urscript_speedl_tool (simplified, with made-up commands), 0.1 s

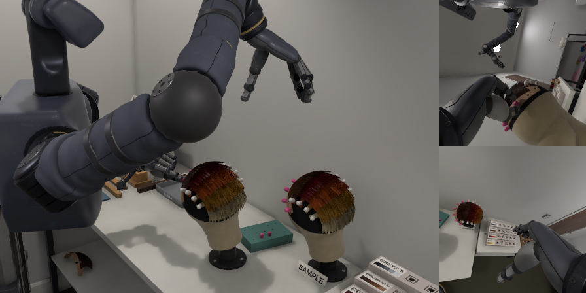R 115 230 895, 0 100 0, 98 0 20, 96, tips 15 -12 123, 21 106 124, 4 106 125, -13 107 122, -28 104 102. L -104 588 1260, 88 31 -35, 2 72 69, 4, tips 14 -33 124, 16 -60 125, 7 -45 63, -10 -43 56, -22 -41 51. Base. Camera 849, 1 36 93, 100 -3 0

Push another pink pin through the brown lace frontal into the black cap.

right: speedl(in_tool([0.004, 0.001, 0.001, 0.00, 0.00, 0.00]), a=5)
right: rq_move(0)
right: set_thumb([0.000, 0.000, 0.000])
right: set_index([0.000, 0.000, 0.000])
right: set_middle([0.000, 0.000, 0.000])
right: set_ring([0.000, 0.000, 0.000])
right: set_little([0.000, 0.000, 0.000])
left: speedl(in_tool([-0.038, 0.042, -0.100, -0.10, 0.19, 0.33]), a=5)
left: rq_move(242)
left: set_thumb([0.000, 0.000, 0.000])
left: set_index([0.000, 0.000, 0.000])
left: set_middle([0.000, 0.010, 0.016])
left: set_ring([0.001, 0.011, 0.016])
left: set_little([0.000, 0.000, 0.000])
set_base([0.000, 0.000, 0.00])
